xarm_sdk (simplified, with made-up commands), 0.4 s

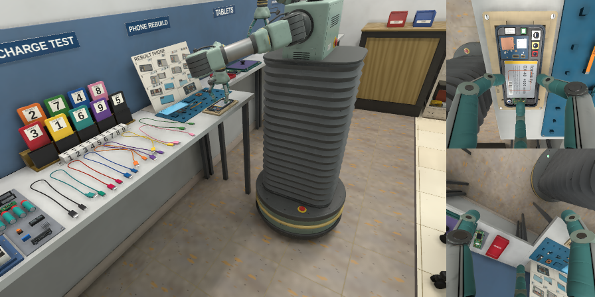R 380 -247 1081, 0 0 -100, 0 100 0, 142, tips 0 -82 147, 71 41 147, -71 41 147. L 400 198 841, 0 0 -100, 87 49 0, 62, tips 0 39 147, 33 -19 146, -34 -20 147. Base. Camera -298 1200 1310, 49 -68 -54, -84 -54 -8
right.set_servo_cartesian([379.8, -246.5, 1081.4, 180.0, -0.1, 180.0])
right.set_gripper_position(850)
right.move_thumb(0.0, -81.8, 146.7)
right.move_index(70.7, 40.8, 146.7)
right.move_middle(-70.7, 40.8, 146.7)
left.set_servo_cartesian([399.6, 198.5, 841.1, 179.9, -0.2, 119.6])
left.set_gripper_position(372)
left.move_thumb(0.0, 39.3, 146.6)
left.move_index(33.4, -19.2, 146.5)
left.move_middle(-34.0, -19.9, 146.6)
base.move(0.0, 0.0, 0.0)

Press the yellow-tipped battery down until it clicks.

right.set_servo_cartesian([379.6, -246.6, 1081.5, 180.0, -0.1, 180.0])
left.set_servo_cartesian([399.5, 198.3, 843.9, 180.0, -0.2, 119.6])
left.set_gripper_position(374)
left.move_thumb(0.0, 39.3, 146.5)
left.move_index(33.4, -19.4, 146.5)
left.move_middle(-33.6, -19.8, 146.6)
base.move(0.0, -0.1, 0.0)
